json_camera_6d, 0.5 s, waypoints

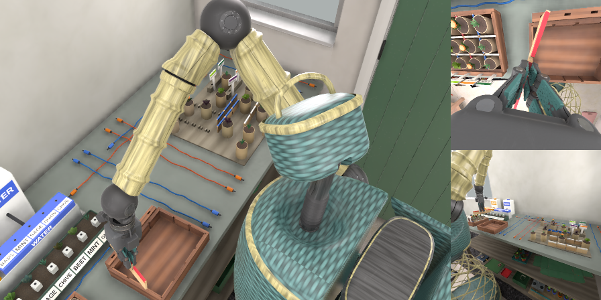R -270 295 1151, -8 75 65, 75 -39 54, 4. Base. Camera 2060, 1 -67 -75
{"arm": {"position": [-0.270, 0.295, 1.151], "rotation": [-0.659, -0.530, 0.533, 0.748, -0.389, 0.538], "gripper": 0.004}, "base": [0.000, 0.000, 0.000]}

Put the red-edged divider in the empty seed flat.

{"arm": {"position": [-0.210, 0.272, 1.278], "rotation": [-0.860, -0.383, 0.337, 0.510, -0.637, 0.578], "gripper": 0.000}, "base": [0.000, 0.000, 0.000]}
